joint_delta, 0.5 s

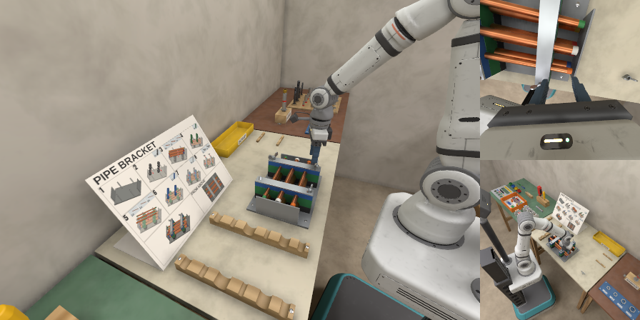R joints 7 9 130 0 41 -38, 431 -44 114, 0 0 -100, 51 -86 0, 47. Torso joints 491. Base. Camera 185 661 558, 55 -63 -54, -77 -64 -4

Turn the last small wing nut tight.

R500462550493483443499 B500500500
